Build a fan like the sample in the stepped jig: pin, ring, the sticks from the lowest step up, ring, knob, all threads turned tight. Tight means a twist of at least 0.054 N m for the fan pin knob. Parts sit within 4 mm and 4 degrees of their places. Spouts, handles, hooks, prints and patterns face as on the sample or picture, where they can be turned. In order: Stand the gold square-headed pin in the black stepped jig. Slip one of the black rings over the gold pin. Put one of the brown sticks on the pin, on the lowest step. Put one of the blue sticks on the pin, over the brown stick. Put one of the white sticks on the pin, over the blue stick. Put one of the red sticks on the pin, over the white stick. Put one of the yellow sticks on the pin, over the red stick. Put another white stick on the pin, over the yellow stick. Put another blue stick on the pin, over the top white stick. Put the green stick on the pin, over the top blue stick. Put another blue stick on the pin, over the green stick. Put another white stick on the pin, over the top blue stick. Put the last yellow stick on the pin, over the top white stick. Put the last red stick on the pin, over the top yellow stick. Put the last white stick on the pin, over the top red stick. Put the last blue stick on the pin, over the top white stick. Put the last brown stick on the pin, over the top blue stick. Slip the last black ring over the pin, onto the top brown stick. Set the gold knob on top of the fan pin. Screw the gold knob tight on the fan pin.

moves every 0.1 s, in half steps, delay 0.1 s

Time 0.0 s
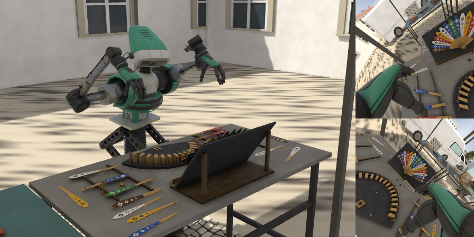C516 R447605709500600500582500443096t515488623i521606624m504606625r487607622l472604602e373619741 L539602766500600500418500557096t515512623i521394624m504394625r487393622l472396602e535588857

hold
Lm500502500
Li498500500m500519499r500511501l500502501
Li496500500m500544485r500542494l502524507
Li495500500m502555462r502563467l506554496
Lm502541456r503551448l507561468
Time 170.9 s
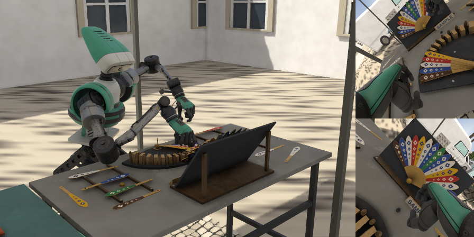C516 R508660681500600500582500443018t517524606i517570608m506543574r491540566l479539559e427650653 L508659778501600500433500575017t518476607i517431608m506457574r490460566l479461559e463595877

B531544499
B535549500
B538553499
B541555499
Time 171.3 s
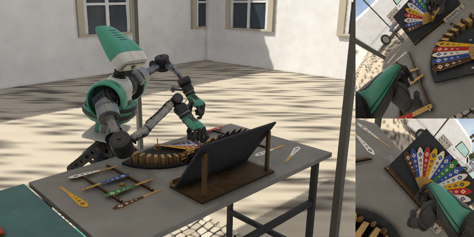C516 R524660698500600500582500443018t517524606i517570608m506543574r491540566l479539559e443650670 L524659795501600500433500575017t518476607i517431608m506457574r490460566l479461559e480595894

B542557499
B542557500
R500498500 B540555499
B538552499
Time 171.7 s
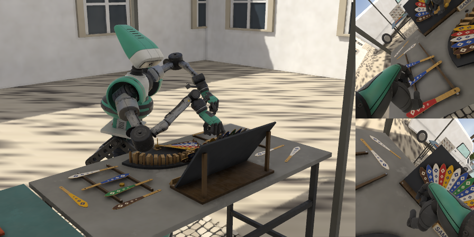C516 R545660718500600500582500443018t517524606i517570608m506543574r491540566l479539559e464650690 L546660815500600500434500575017t517476607i517431608m506457574r490460566l479461559e501595913

B534548499
B530542500
B525535500
B520527500
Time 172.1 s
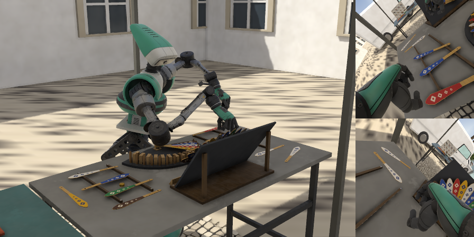C516 R562660734500600500582500443018t517524606i517570608m506543574r491540566l479539559e480650706 L563660831500600500434500575017t517476607i517431608m506457574r490460566l479461559e517595929

B514519500
B507509500
hold
hold
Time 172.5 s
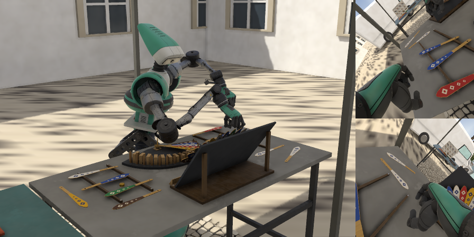C516 R568660740500600499582500443018t517524606i517570608m506543574r491540566l479539559e484650710 L569660837500600500434500575017t517476607i517431608m506457574r490460566l479461559e521595933

hold
hold
hold
hold
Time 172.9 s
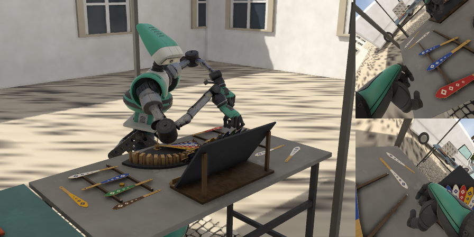C516 R567660739500600500582500443018t517524606i517570608m506543574r491540566l479539559e484650710 L568660836500600500434500575017t517476607i517431608m506457574r490460566l479461559e521595933

hold
R502500499 L497498497
R521502501502504499500 L495502481498500501500
R549506503503508497500 L491506459497500503500
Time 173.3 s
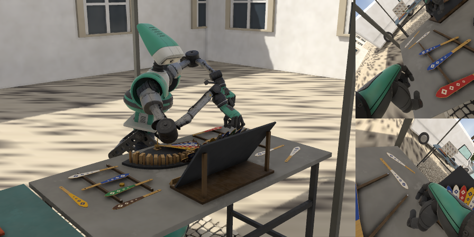C516 R568660739500600500582500443018t517524606i517570608m506543574r491540566l479539559e485650711 L568660836500600500434500575017t517476607i517431608m506457574r490460566l479461559e522595932

R583510502505514495500 L487510429495500505500
R611514503506518492500 L484514403493500506500e559476428
R625516503508522492500 L480518387491500506500e564480414
R626522505508522490500 L477522386491500506500e560488409
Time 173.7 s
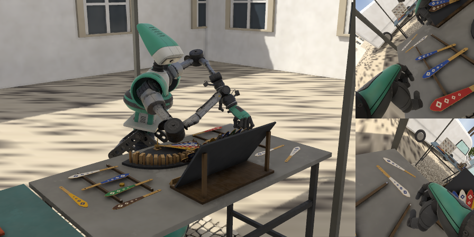C516 R586662740503600504575500434018t517524606i517570608m506543574r491540566l479539559e499651720 L565662820496600496434500575017t517476607i517431608m506457574r490460566l479461559e533591918

R618538505508520490500 L477534394492500508500e555502406
R605556505506518490500 L481548406491498506500
R573572503504514491500 L485560431493498504500
R542578503 L491564459
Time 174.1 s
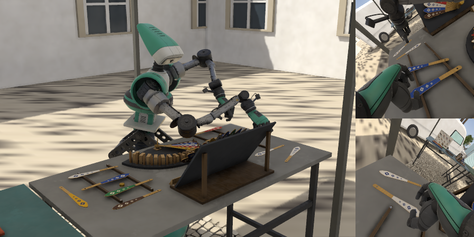C516 R609671741509599508566500425018t517524606i517570608m506543574r491540566l479539559e510650732 L560670799491599492433500575017t518476607i517431608m506457574r490460566l479461559e543594901

R519564501501504496500 L495554483
R506546500 L499538496
R500522500 L500518500
hold
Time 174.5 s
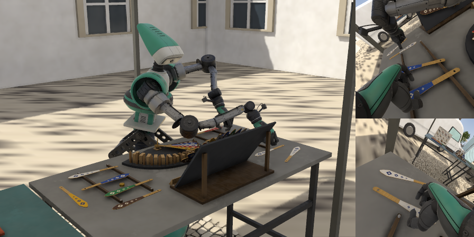C516 R613683741511599508564499423018t517524606i517570608m506543574r491540566l479539559e510653734 L559680796491599490433501574017t517476607i517431608m506457574r490460566l479461559e546600898

hold
hold
hold
R496516495
R496534493
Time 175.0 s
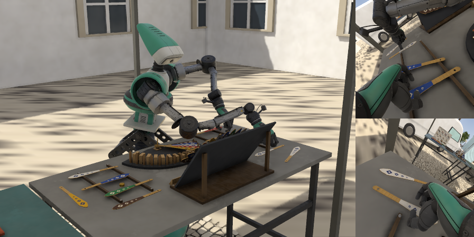C516 R613684741512599508564499423018t517524606i517570608m506543574r491540566l479539559e509654734 L559680796491599490433501574017t517476607i517431608m506457574r490460566l479461559e546600898

R496540493
R497530497
R498516501
R500504500
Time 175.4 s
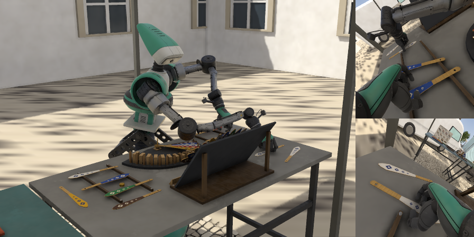C516 R612691740512599508564499423017t517524606i517570608m506543574r491540566l479539559e508656734 L559681796491599490433501574017t517476607i517431608m506457574r490460566l479461559e546600898

R500502500
hold
Rt500500501 L500500500
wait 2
Rt501505500i501495500
hold
Ri501495500 L500500500
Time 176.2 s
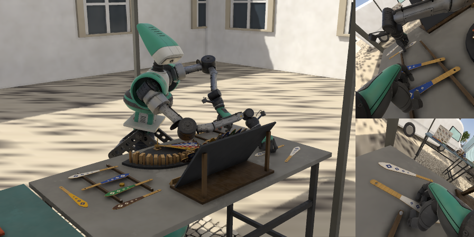C516 R612691740512599508564499423014t517526606i517567608m506543574r491540566l479539559e508656734 L559680796491599490433501574017t517476607i517431608m506457574r490460566l479461559e546600898

R502502499i500495500
Ri500495500
Rt500502501i500495500
Rt500499500i501499499r500500499
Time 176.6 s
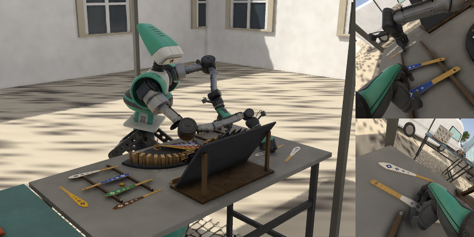C516 R612691740512599508564499423009t518529606i518562608m506543574r491540566l479539559e508656735 L559681796491599490433501574017t517476607i517431608m506457574r490460566l479461559e546600898

Rt500500499i501498498m500500498r500500497l500500498
Rt500502499i501496498m500500497
Rm500500497r499500497l500500497
Rm500500497r499500497
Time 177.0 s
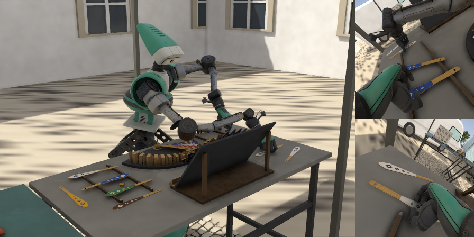C516 R612691740512599508564499423009t518529606i518563608m506543571r490540563l479539557e508656735 L559681796491599490433501574017t517476607i517431608m506457574r490460566l479461559e546600898

hold
hold
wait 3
R500490500m500501499r500501499l500501499
R500466500e506486490
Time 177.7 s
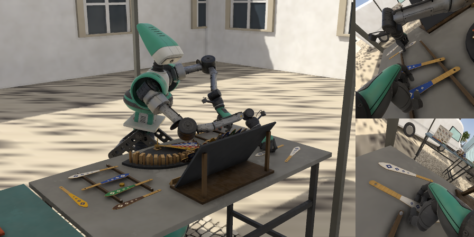C516 R612691740511599508564499423009t518529607i518563608m506544569r490540561l479540555e508656735 L559681796491599490433501574017t517476607i517431608m506457574r490460566l479461559e546600898

R499426502500498500500
R495392505500496500500
R481386522500478500500
R456410545500450500500
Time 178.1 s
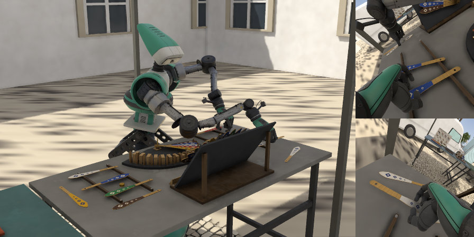C516 R611672742511599509568499427009t518529607i518563608m506544568r490541561l478540555e510651731 L559680796491599490433501574017t517476607i517431608m506457574r490460566l479461559e546600898

R429446550500430500500
R405474538500420500500e422510428
R387490512500420500500
R375496488501426502500
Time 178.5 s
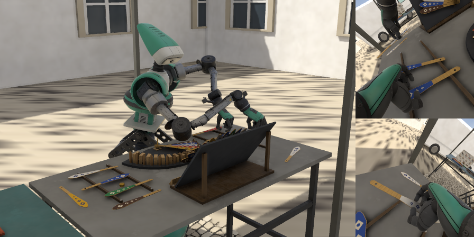C516 R593664750506599513596498471009t518529607i518563608m506544568r490541561l478540555e496652718 L559681796491599490433501574017t517476607i517431608m506457574r490460566l479461559e546600898

R370498473501434502500
R369500467501440502500
R381502468502448501500
R402502475502460501500
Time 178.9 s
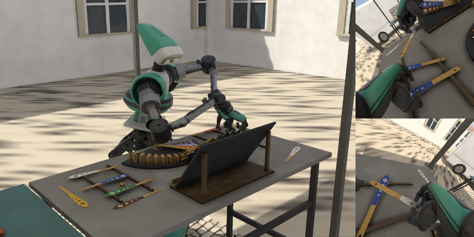C516 R567664744500599513599498512009t518529607i518563608m506544568r490541561l478540555e470646704 L559681796491599490433501574017t517476607i517431608m506457574r490460566l479461559e546600898

R418502481502468501500
R425504485501470502500
R422504486501468502500e432500502
R415506486501466502500e438554525
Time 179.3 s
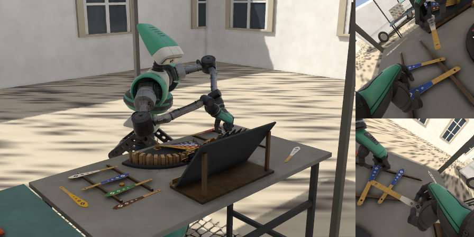C516 R551664741497599513594498535009t518529607i518563608m506544568r490541561l478540555e453638700 L559681796491599490433501574017t517476607i517431608m506457574r490460566l479461559e546600898

R406508482501466502500
R392508477501460502500
R375510476501454502500
R367510474501450502500e421542553
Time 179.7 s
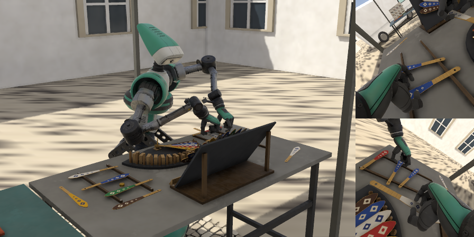C516 R529666737494599512581498559009t518529607i518563608m506544568r490541561l478540555e439653710 L559681796491599490433501574017t517476607i517431608m506457574r490460566l479461559e546600898

R365510475499450502500e425528552
R377508475499454502500e437516544
R395508479501460502500e440494531
R423506484501468504500e445472511
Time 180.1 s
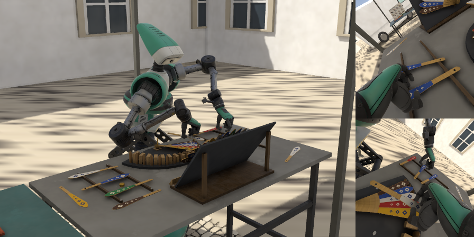C516 R504668733491599509558498581009t518529607i518563608m506544568r490541561l478540555e424657719 L559681796491599490433501574017t517476607i517431608m506457574r490460566l479461559e546600898

R447504489499478504500e459466501
R471502493e477478500
R489502497501496502500e492490500
hold
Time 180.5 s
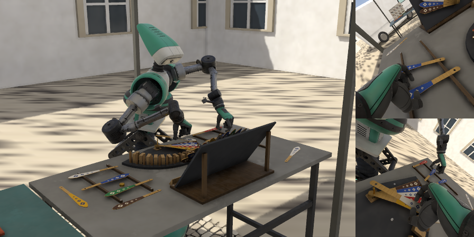C516 R497668731489599508550499587009t518529607i518563608m506544568r490541561l478540555e419653720 L559680796491599490433501574017t517476607i517431608m506457574r490460566l479461559e546600898

hold
hold
hold
R498510499501500504500e495492497 L496518501497502503500
R495518495504500507500e490484494 L494536502495502505500
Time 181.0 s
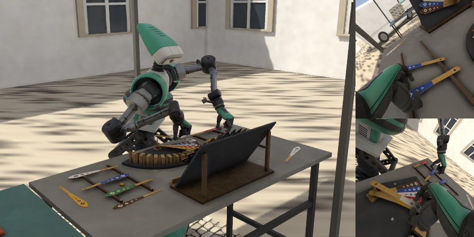C516 R497668731488599508549499587009t518529607i518563608m506544568r490541561l478540555e418652720 L559681796491599490433501575017t517476607i517431608m506457574r490460566l479461559e546601898

R495518495e490482494 L494544502
R499512498e491484496 L498534501499500502500
R499508502t500502498i500497499 L500520500
R499506502 L500506500
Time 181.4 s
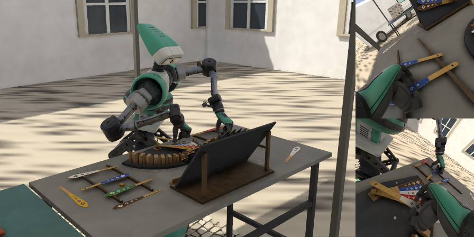C516 R496672730485598510549499587009t518529607i518563608m506544568r490541561l478540555e417649719 L558688796488599488434501575017t517476607i517431608m506457574r490460566l479461559e547606898

R501504502
R502504499
R499502498
R496502499
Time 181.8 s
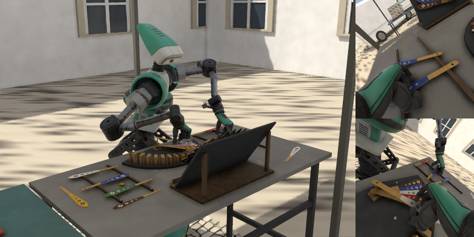C516 R496673731485598510549499587009t518530606i518563609m506544568r490541561l478540555e417649719 L558689796488599488434501575017t517476607i517431608m506457574r490460566l479461559e547606898

R497502503
R501502504
hold
R501500498
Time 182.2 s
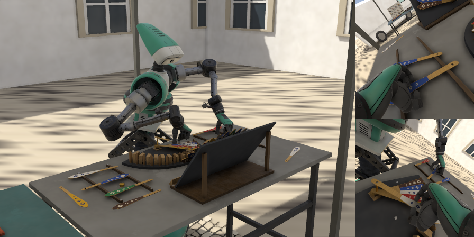C516 R496673731485598510549499587009t518530606i518563609m506544568r490541561l478540555e416649719 L558689796488599488434501575017t517476607i517431608m506457574r490460566l479461559e547606898

hold
hold
hold
Lt500495500i501506500
L500498500
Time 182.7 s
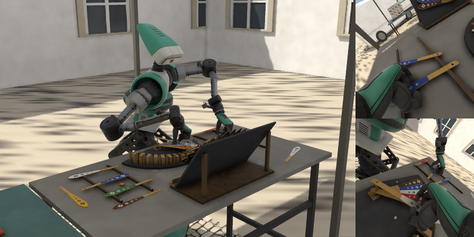C516 R496673731485598510549499587009t518530606i518563609m506544568r490541561l478540555e416649719 L558689796488599488434501575015t517475607i517432608m506457574r490460566l479461559e547606898

Li501506500
Lt500498500i501506500
Li501506500
Lt500501499i500502498
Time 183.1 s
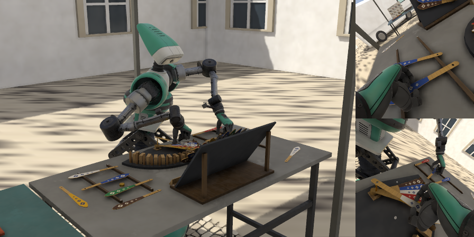C516 R496673731485598510549499587009t518530606i518563609m506544568r490541561l478540555e416649719 L558689796488599488434501575009t517472607i518438609m506457574r490460566l479461559e547606898

Lm500500498r500499498l500500498
Lt500496498i500503498m500500497r500500497
Lt500496499m500500497l500500497
Lm500500497r500500497
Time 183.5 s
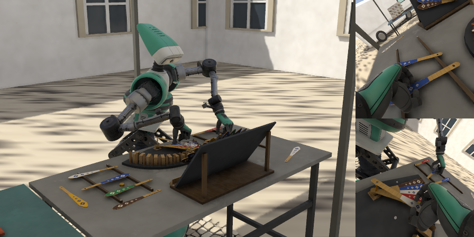C516 R496673731485598510549499587009t518530606i518563609m506544568r490541561l478540555e416649719 L558688796488599488434501575008t518471606i518439608m506457571r490460563l479461557e547606898

R500500500 Lt500498499l500499498
Lm500499498r500499498
R500498500
R500490500
R501480502
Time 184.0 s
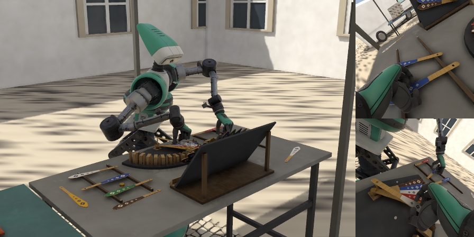C516 R496673731485598510549499587009t518530606i518563609m506544568r490541561l478540555e416649719 L558688796488599488434501575008t518470607i518438608m506456568r490459561l478460555e547606898

R501474504497498497500
R504474507496496493500t499501499i501495498
R502484506498496494500
hold
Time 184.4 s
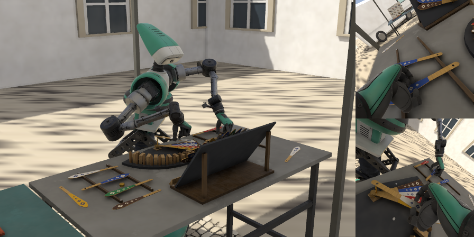C516 R497668732488599508548499588009t518530606i518563609m506544568r490541561l478540555e417650719 L558688796488599488434501575008t518470607i518438608m506456568r490459561l478460555e547606898

R500498500
hold
hold
hold
R500510494502502506500
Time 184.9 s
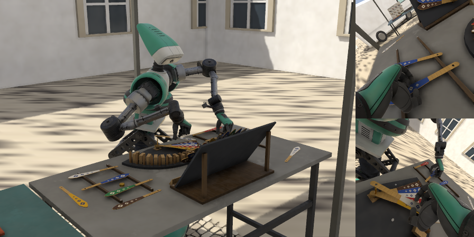C516 R497668732489599508547498588009t518529607i518563609m506544568r490541561l478540555e417650719 L558688796488599488434501575008t518470607i518438608m506456568r490459561l478460555e547606898

R499520490505504511500
R500520492
R501512496
R500506500
